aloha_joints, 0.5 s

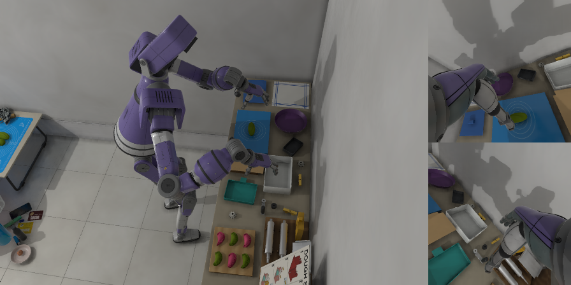R joints 1 67 32 118 66 -76 14, 403 -428 265, 0 0 -100, 100 0 0, 96, tips 15 -12 123, 21 106 124, 4 106 125, -13 107 122. L joints 65 2 -46 107 10 -113 50, 483 -41 259, 0 0 -100, -100 0 0, 96, tips 15 12 123, 21 -106 124, 4 -106 125, -13 -107 122. Torso joints 496. Base. Camera 103 -1325 1631, 8 62 -78, 98 -19 -5
[1.139, 0.032, -0.811, 1.864, 0.179, -1.973, 0.869, 1.00, 0.015, 0.012, 0.123, 0.021, -0.106, 0.124, 0.004, -0.106, 0.125, -0.013, -0.107, 0.122, 0.012, 1.166, 0.559, 2.053, 1.158, -1.333, 0.249, 1.00, 0.015, -0.012, 0.123, 0.021, 0.106, 0.124, 0.004, 0.106, 0.125, -0.013, 0.107, 0.122, 0.496, 0.000, 0.000, 0.000]

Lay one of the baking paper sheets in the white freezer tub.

[1.137, 0.035, -0.809, 1.866, 0.180, -1.972, 0.868, 1.00, 0.015, 0.012, 0.123, 0.021, -0.106, 0.124, 0.004, -0.106, 0.125, -0.013, -0.107, 0.122, 0.013, 1.168, 0.557, 2.056, 1.156, -1.333, 0.254, 1.00, 0.015, -0.012, 0.123, 0.021, 0.106, 0.124, 0.004, 0.106, 0.125, -0.013, 0.107, 0.122, 0.496, 0.020, -0.058, 0.000]
